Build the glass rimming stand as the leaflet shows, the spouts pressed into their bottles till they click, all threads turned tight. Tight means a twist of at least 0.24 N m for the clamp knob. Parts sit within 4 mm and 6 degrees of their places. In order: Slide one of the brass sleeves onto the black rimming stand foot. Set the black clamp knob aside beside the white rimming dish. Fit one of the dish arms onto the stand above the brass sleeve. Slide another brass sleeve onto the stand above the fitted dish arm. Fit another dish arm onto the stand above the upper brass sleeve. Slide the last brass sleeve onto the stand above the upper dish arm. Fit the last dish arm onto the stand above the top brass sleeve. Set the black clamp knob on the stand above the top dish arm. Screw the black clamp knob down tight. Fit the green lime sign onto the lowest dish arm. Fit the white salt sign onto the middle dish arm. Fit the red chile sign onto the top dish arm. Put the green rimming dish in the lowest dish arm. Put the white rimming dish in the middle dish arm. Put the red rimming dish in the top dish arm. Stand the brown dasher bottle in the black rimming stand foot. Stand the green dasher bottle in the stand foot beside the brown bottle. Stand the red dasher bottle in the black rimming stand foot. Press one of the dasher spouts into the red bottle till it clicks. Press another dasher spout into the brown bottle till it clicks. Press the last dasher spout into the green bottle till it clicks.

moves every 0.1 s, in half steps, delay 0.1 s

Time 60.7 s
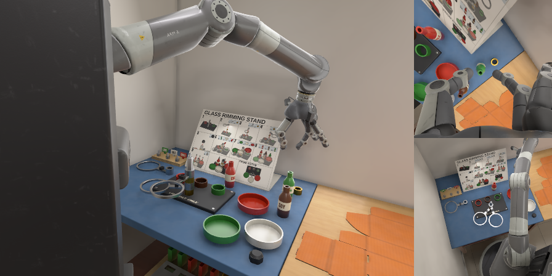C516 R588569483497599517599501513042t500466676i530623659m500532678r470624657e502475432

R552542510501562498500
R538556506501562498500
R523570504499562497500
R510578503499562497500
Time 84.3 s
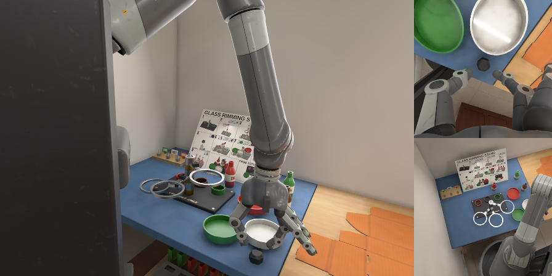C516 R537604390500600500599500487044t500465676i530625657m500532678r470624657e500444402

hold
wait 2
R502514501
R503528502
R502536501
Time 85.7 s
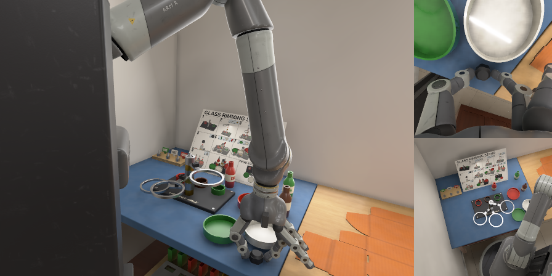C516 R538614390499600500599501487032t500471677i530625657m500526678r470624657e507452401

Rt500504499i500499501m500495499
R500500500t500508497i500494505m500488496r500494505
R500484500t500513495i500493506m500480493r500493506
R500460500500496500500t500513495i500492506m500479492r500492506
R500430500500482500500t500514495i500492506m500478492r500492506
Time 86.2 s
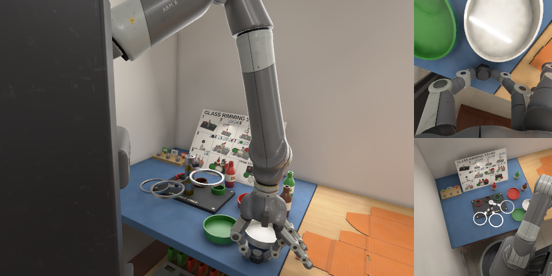C516 R538611390500600500599500488029t500473676i530619661m500526678r470619662e504448401

R499412502500466500500i500492506r500492506
R496404502500456500500i500492505r500492505
R494402506500450500500t500513496i500492505r500492505
R484412523499446502500i500492505r500492505
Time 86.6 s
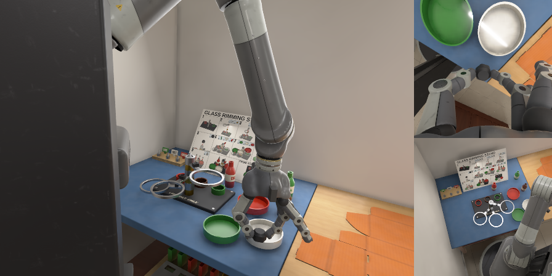C516 R538592390501600500599499515029t500473675i530609668m500526678r470609669e490434399

R473426542499442502500i500492505r500492505
R461446563499444502500i500492505r500492505
R452464576499446502500i500492504r500493503
R449478582497448501500
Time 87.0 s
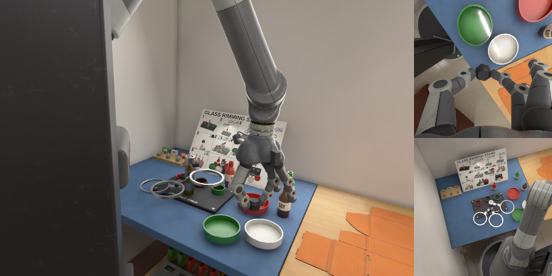C516 R531577401501600501584499555029t500473676i530600674m500526678r470600674e475424399

R448482583499450502500
R447484585499452502500i500498501r500498501
R448482583499452502500
R447482585501452503500
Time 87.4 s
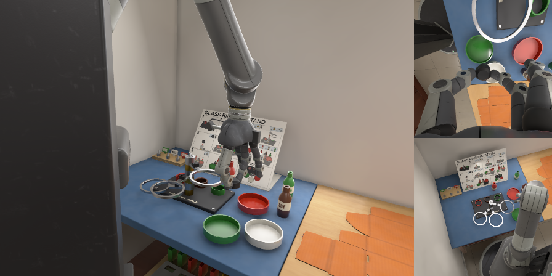C516 R519573420500600499556500583029t500473676i530596676m500526678r470596676e466421402

R447482585502452501500
R448484583500452500500
R448484583500452500500
R447482585502450501500
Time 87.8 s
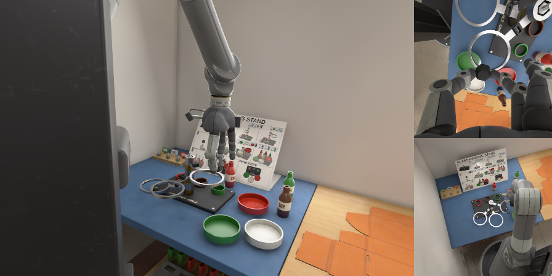C516 R507569438500600499522501598029t500473676i530595676m500526678r470595676e459420405

R447482582501452503500
R449484582499452502500
R449486582500452500500
R453490575502458501500
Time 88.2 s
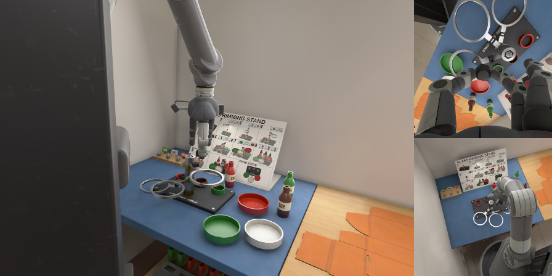C516 R495565457500600499483501599029t500473676i530595676m500526678r470595676e455420409

R463498559502466501500
R477514535500480500500
R492524514500492500500
R498518503
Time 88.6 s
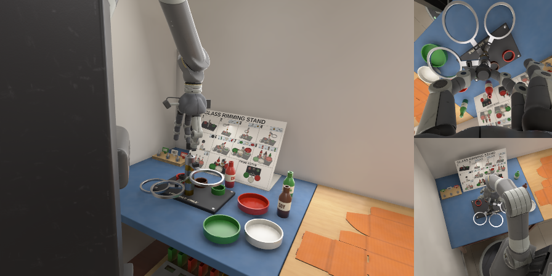C516 R488567468501600498462502593029t500473676i530595676m500526678r470595676e455423414

hold
hold
hold
hold
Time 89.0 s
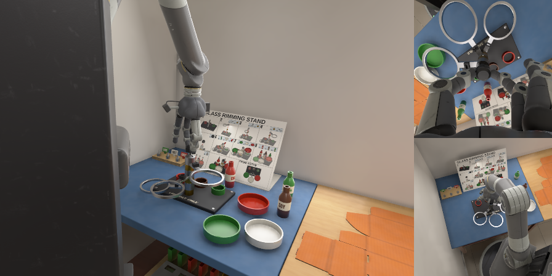C516 R488568468500600499462501592029t500473676i530595676m500526678r470595676e456423414

hold
hold
R500508500502500501500
R501516498503500502500
R500520496506500501500
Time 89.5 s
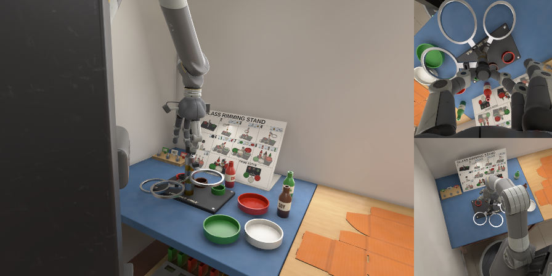C516 R488570468500600500462500592029t500473676i530595676m500526678r470595676e457424414

R499518497506500501500
hold
R500502500
hold
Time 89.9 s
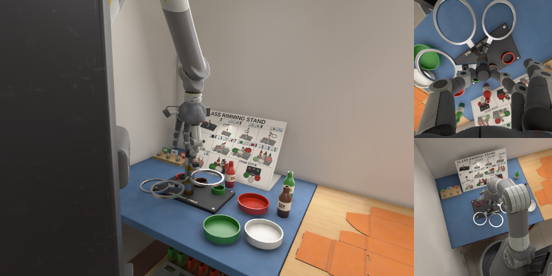C516 R488572467499600503462497592029t500473676i530595676m500525678r470595676e458424414

hold
R500502500500526500500
R500502500500558500500
R500502500500582500500
R499502502500600500500
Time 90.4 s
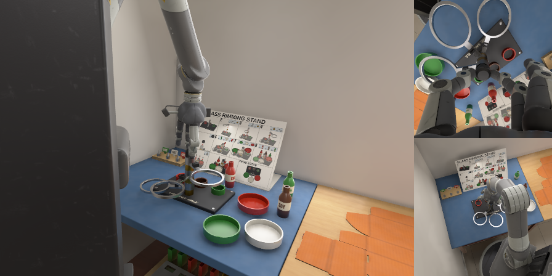C516 R488572467500600503490497600029t500473676i530595676m500525678r470595676e455424416

R499502502500606500500
R499502502500608500500
R499502502500608500500
R499502502500608500500
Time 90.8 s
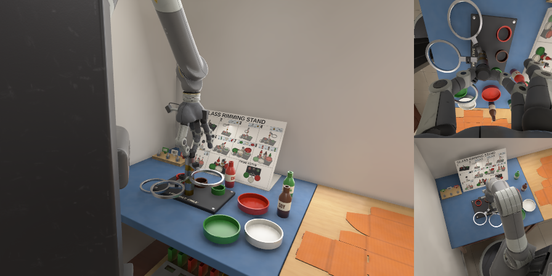C516 R488572467502600502566497575029t500473676i530595676m500525678r470595676e447424420

R501502503500608500500
R501502503500608500500
R501502503500608500500
R501502503500608500500
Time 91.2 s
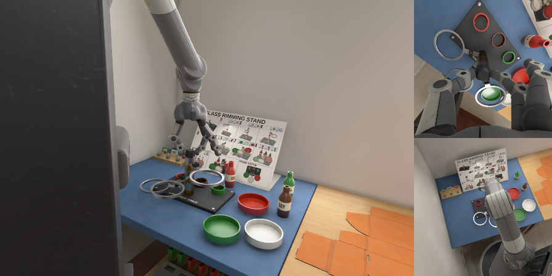C516 R488572467502600500600498502029t500473676i530595676m500525678r470595676e440427425

R501502503500608500500
R502502504500608500500
R502502504500606500500
R503502502500606500500
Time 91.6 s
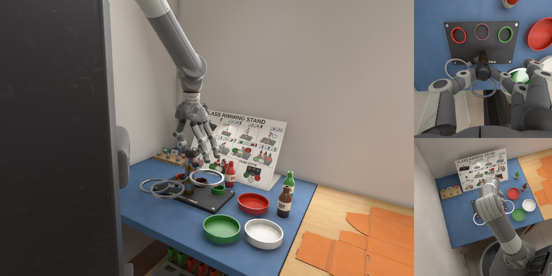C516 R488572468501600499569498428029t500473676i530595676m500525678r470595676e431431432

R503502502498608499500
R503502502498608499500
R503502502500608500500
R504502500500608500500
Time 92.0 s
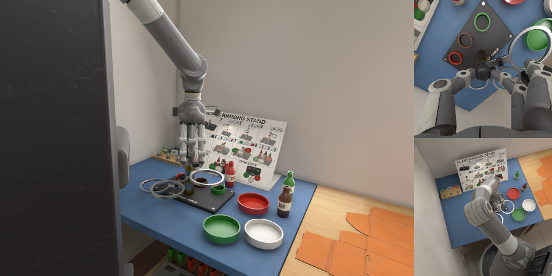C516 R488572468500600498493498400029t500473676i530595676m500525678r470595676e422437438

R503502499500608500500
R503502499500606500500
R503504499500608500500e461544530
R503504499498604499500
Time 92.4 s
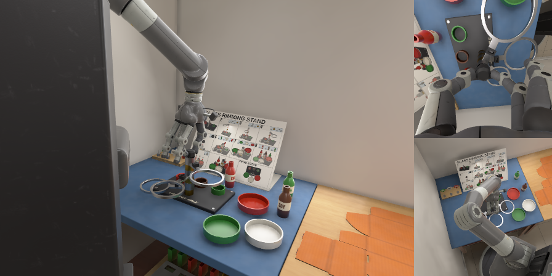C516 R488572468498600499422498438029t500473676i530595676m500525678r470595676e412446445

R503502499498588499500
R501502498500568500500t500509497m500483494e471544522
R501502498500538500500t500503499m500494498e477538519
R503500499500512500500t500499500m500501500e486526512
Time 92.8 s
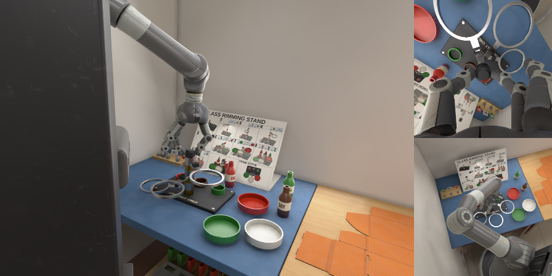C516 R488572468498600500400498493029t500473675i530595676m500526678r470595676e405455450

Rt500498500m500502500
Rt500496500m500502500
Rt500495500m500503500
Rt500495500i500514492m500503500r500515492
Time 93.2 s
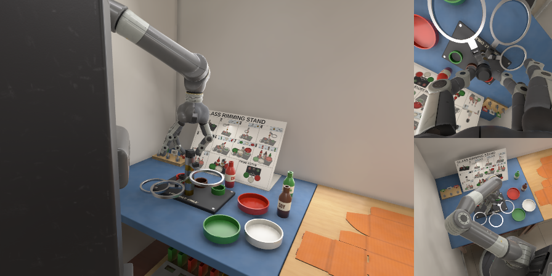C516 R488572468498600500400498495036t500471676i530595676m500529678r470595676e405457450

R497500501500496500500i500517491r500520489
R497502501500472500500i500517490m500501500r500520488
R497502501499444497500i500516489r500515489
R500500500502416497500i500512490r500510491
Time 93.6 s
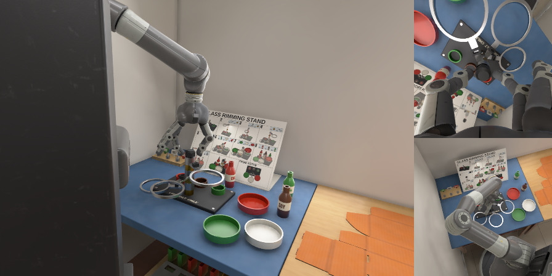C516 R488573468498600500402498480042t500467676i530612667m500532678r470615665e406454449

R498500499502398497500i500509492r500507494
R499498497501392498500i500505495
R500498500501390498500r500503498
R502500501500390500500
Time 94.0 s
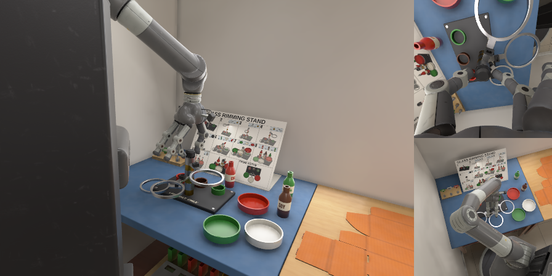C516 R488573467500600500445500416042t500467676i530623658m500532678r470624657e414442442

R500500500500390500500
R500498500500390500500
R500498500500390500500
R500498500502390501500
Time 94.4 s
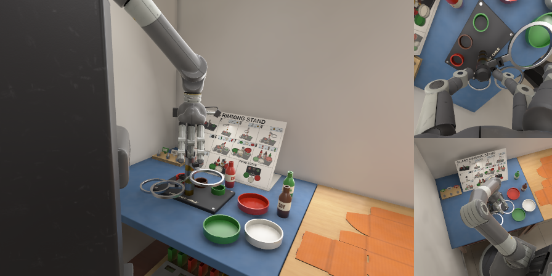C516 R488573467500600500529500404042t500467676i530624657m500532678r470625657e425434435

R500500500502392501500
R500500500500392500500
R499500502500390500500
R500498500500390500500
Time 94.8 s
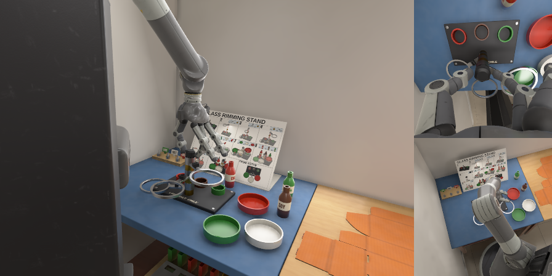C516 R488573468500600500591500459042t500467676i530624657m500532678r470625657e435429429

R503498499500392500500
R500500500500392500500
R499500502500390500500
R500500500500390500500
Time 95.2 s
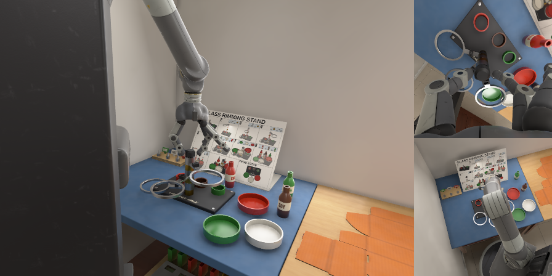C516 R488573468500600500590500543042t500466676i530624657m500532678r470625657e444426424

R501500498500390500500
R500500500500390500500
R499498502500392500500
R500500500500392500500
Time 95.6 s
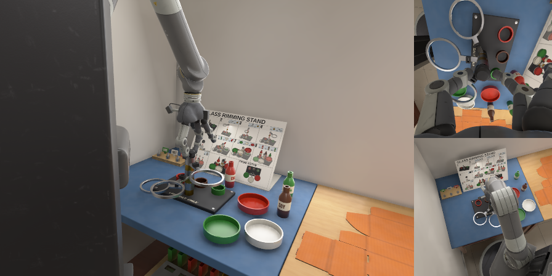C516 R488573468500600500526500597042t500466676i530624657m500532678r470625657e451425420

R501500498499390502500
R500500500499390502500
R500500500500392500500
R498500499500392500500
